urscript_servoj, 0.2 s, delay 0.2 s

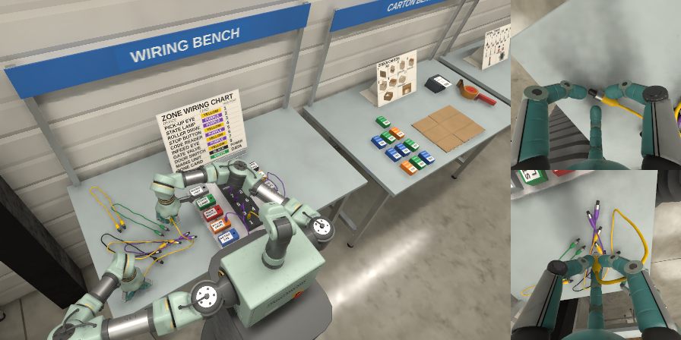R joints 93 -14 -78 72 -136 127 86, 434 177 190, 0 0 -100, -72 70 0, 8, tips 0 -11 146, 10 7 146, -11 7 146. L joints 100 81 -122 129 -128 85 31, 320 395 12, 0 0 -100, 99 10 0, 30, tips 0 23 133, 20 -12 133, -20 -12 133. Torso joints 372. Base. Camera -242 334 1332, 49 -40 -77, -54 -84 9
servoj([1.6261, -0.2519, -1.3551, 1.2651, -2.3745, 2.2166, 1.5047]) # right
rq_move(240) # right
set_thumb([0.000, -0.011, 0.146]) # right
set_index([0.010, 0.007, 0.146]) # right
set_middle([-0.011, 0.007, 0.146]) # right
servoj([1.7401, 1.4100, -2.1290, 2.2492, -2.2374, 1.4883, 0.5433]) # left
rq_move(201) # left
set_thumb([0.000, 0.023, 0.133]) # left
set_index([0.020, -0.012, 0.133]) # left
set_middle([-0.020, -0.012, 0.133]) # left
set_torso([0.372])
set_base([0.000, 0.000, 0.0000])

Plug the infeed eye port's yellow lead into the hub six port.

rq_move(255) # right
set_thumb([0.000, 0.006, 0.137]) # right
set_index([-0.008, -0.005, 0.133]) # right
set_middle([0.009, -0.005, 0.132]) # right
servoj([1.7112, 1.4000, -2.1349, 2.2324, -2.2448, 1.4525, 0.5578]) # left
set_index([0.020, -0.011, 0.133]) # left
